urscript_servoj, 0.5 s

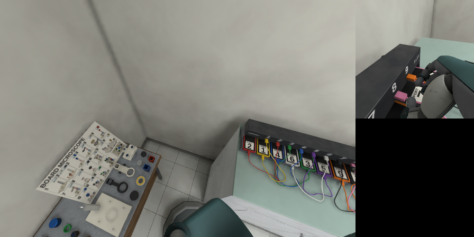R joints 8 60 72 -5 54, 838 -70 103, 48 43 -76, 67 -75 0, 15, tips 17 26 106, 17 68 108, 6 44 74. Torso joints 863. Base. Head 60 55. Camera -24 235 784, 29 50 -82, 87 -50 0
servoj([0.1355, 1.0480, 1.2635, -0.0883, 0.9500])
rq_move(215)
set_thumb([0.017, 0.026, 0.106])
set_index([0.017, 0.068, 0.108])
set_middle([0.006, 0.044, 0.074])
set_torso([0.863])
set_base([0.000, 0.000, 0.0000])
set_head([1.0457, 0.9593])

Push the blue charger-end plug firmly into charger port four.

servoj([0.0223, 0.8253, 1.7090, -0.3047, 0.9526])
